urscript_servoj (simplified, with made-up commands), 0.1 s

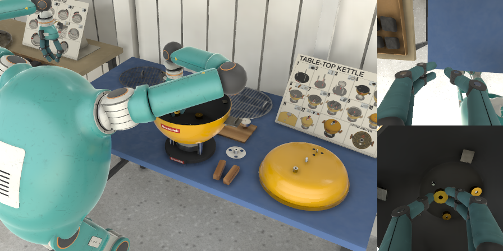R joints 114 84 -80 131 -77 84 -94, 386 -221 169, 0 -2 -100, 97 -26 0, 20, tips 0 -20 145, 12 17 146, -12 17 147. L joints 96 111 -54 123 -66 95 -48, 370 368 251, 0 -1 -100, 3 -100 1, 14, tips 0 16 145, 12 -15 146, -12 -15 146. Torso joints 405. Base. Camera -687 -912 987, 71 42 -57, 51 -86 -1
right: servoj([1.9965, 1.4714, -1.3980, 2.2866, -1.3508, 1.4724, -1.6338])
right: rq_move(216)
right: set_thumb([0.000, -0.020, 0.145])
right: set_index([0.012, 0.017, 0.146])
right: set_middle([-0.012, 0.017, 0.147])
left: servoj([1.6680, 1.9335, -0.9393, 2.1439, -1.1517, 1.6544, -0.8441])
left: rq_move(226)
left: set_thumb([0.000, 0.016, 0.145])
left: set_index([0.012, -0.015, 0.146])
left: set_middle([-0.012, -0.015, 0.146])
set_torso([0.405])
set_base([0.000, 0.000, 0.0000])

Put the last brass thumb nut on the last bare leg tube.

right: servoj([1.9558, 1.4943, -1.3866, 2.3500, -1.3743, 1.4451, -1.7916])
right: rq_move(245)
right: set_thumb([0.000, -0.007, 0.141])
right: set_index([0.012, 0.008, 0.143])
right: set_middle([-0.012, 0.004, 0.142])
left: set_thumb([0.000, 0.017, 0.145])
left: set_middle([-0.012, -0.016, 0.146])
set_base([0.000, 0.000, 0.0002])
